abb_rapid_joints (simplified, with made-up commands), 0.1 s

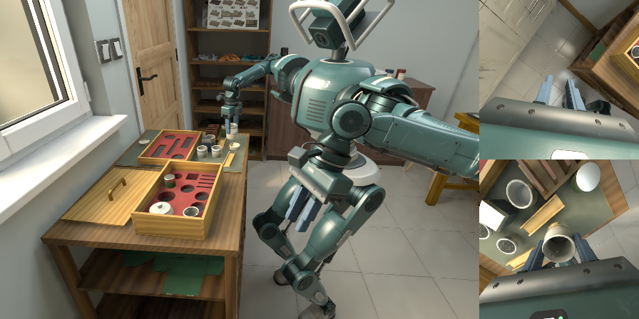R joints 87 111 -100 138 -99 81 81, 228 -405 94, 0 0 -100, -80 -60 0, 55. L joints 113 89 -97 126 -93 87 -144, 387 378 232, 34 0 -94, -1 -100 -1, 26. Torso joints 338. Base. Camera 638 694 578, -33 -81 -49, -93 37 1
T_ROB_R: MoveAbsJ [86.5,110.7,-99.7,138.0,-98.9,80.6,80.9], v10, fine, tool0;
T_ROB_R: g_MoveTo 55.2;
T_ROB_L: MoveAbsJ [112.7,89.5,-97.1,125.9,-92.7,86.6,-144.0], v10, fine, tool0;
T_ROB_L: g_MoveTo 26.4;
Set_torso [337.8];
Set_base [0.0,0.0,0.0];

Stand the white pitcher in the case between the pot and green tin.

T_ROB_R: MoveAbsJ [88.2,98.9,-97.3,137.1,-96.4,83.6,91.4], v500, fine, tool0;
T_ROB_R: g_MoveTo 46.1;
Set_base [-0.1,0.0,0.0];
